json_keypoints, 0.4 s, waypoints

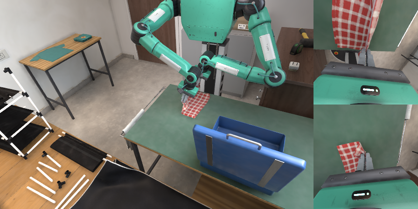R 488 15 848, -1 -29 -96, 2 -96 29, 3. L 292 19 847, 0 -29 -96, 2 -96 29, 4. Base. Camera 1303 417 1610, -61 -46 -65, -52 85 -11
{"right": {"points": [488.5, 49.7, 963.0, 487.6, 25.7, 844.8, 488.0, 3.3, 851.7]}, "left": {"points": [292.6, 53.7, 962.0, 292.6, 7.8, 850.5, 292.1, 30.4, 843.7]}, "base": [0.0, 0.0, 0.000]}

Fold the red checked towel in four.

{"right": {"points": [487.8, 94.7, 941.2, 487.4, 54.9, 827.6, 487.7, 36.6, 835.7]}, "left": {"points": [292.2, 99.5, 940.2, 292.2, 39.8, 835.3, 291.7, 62.8, 825.2]}, "base": [0.0, -0.1, 0.000]}
